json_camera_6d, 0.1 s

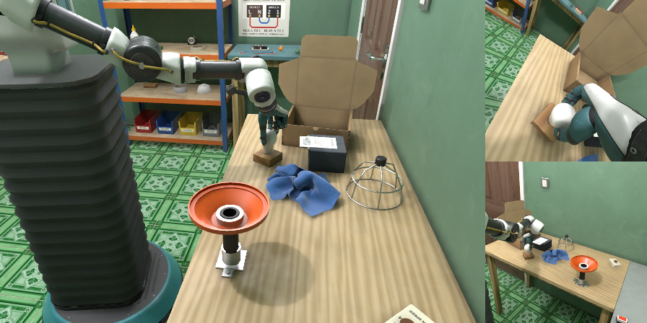R 84 -80 1125, 1 87 49, 45 -44 78, 49, tips 15 13 125, 24 76 126, 6 77 125, -10 40 63, -21 39 58. Base. Camera 574, -1 -87 -49
{"arm": {"position": [0.084, -0.080, 1.125], "rotation": [-0.892, -0.212, 0.398, 0.451, -0.442, 0.776], "gripper": 0.049, "thumb": [0.015, 0.013, 0.125], "index": [0.024, 0.076, 0.126], "middle": [0.006, 0.077, 0.125], "ring": [-0.010, 0.040, 0.063], "little": [-0.021, 0.039, 0.058]}, "base": [0.000, 0.000, 0.000]}

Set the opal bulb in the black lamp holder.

{"arm": {"position": [0.084, -0.083, 1.124], "rotation": [-0.892, -0.212, 0.399, 0.451, -0.441, 0.776], "gripper": 0.033, "thumb": [0.016, 0.030, 0.123], "index": [0.023, 0.066, 0.125], "middle": [0.006, 0.067, 0.123], "ring": [-0.010, 0.040, 0.060], "little": [-0.020, 0.040, 0.055]}, "base": [0.000, 0.000, 0.000]}
